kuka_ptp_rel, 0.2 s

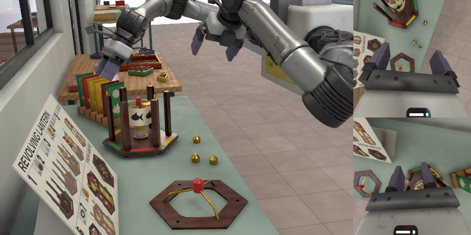R joints 111 11 -110 75 -94 57 54, 684 8 272, 56 15 -81, 26 -97 0, 40. L joints 80 57 -44 128 -74 87 -19, 403 193 351, 23 -54 -81, -97 -4 -25, 94. Torso joints 225. Base. Camera 759 1187 548, -23 -91 -35, -97 25 -3

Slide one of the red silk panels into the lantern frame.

R: PTP_REL {A1 0.04, A2 0.11, A3 -0.05, A4 0.30, A5 -0.06, A6 0.00, A7 0.19}
L: PTP_REL {A1 -0.03, A2 0.05, A3 0.01, A4 0.18, A5 0.04, A6 -0.06, A7 0.14}
SET_base({forward 43.5, left -4.0, turn_left 2.37})
